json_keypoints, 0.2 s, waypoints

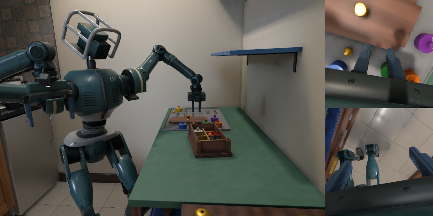R 372 -273 270, 0 0 -100, 0 -100 0, 110. L 126 632 98, -16 13 -98, 64 77 0, 30. Base. Camera 1141 -403 443, -78 58 -22, 60 79 -5
{"right": {"points": [371.8, -272.7, 389.9, 371.7, -207.6, 270.0, 371.7, -337.6, 269.8]}, "left": {"points": [144.5, 615.8, 215.8, 141.4, 650.6, 98.4, 109.7, 612.4, 98.4]}, "base": [0.0, 0.0, 0.000]}

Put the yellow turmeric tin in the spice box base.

{"right": {"points": [371.6, -272.5, 390.0, 371.6, -207.5, 270.0, 371.5, -337.5, 269.9]}, "left": {"points": [92.9, 647.7, 212.6, 90.0, 683.6, 95.5, 57.8, 645.8, 95.2]}}
